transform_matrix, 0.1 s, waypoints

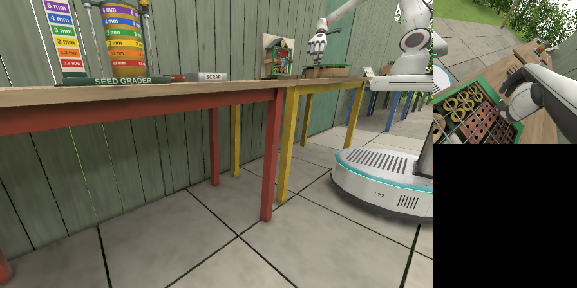R 525 96 920, 0 4 -100, -21 98 4, 33, tips 22 40 177, 34 94 178, 9 94 178, -14 57 94, -30 55 85. Base. Camera -27 1587 807, 70 -63 -33, -67 -74 -2
matrix: -0.977 -0.215 -0.001 0.525 -0.214 0.976 0.037 0.096 -0.007 0.037 -0.999 0.920; gripper: 0.033; thumb: 0.022 0.040 0.177; index: 0.034 0.094 0.178; middle: 0.009 0.094 0.178; ring: -0.014 0.057 0.094; little: -0.030 0.055 0.085
base: 0.000 0.000 0.000

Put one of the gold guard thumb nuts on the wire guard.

matrix: -0.863 -0.504 -0.025 0.528 -0.505 0.863 0.033 0.095 0.005 0.041 -0.999 0.919; thumb: 0.021 0.040 0.177; little: -0.030 0.056 0.084
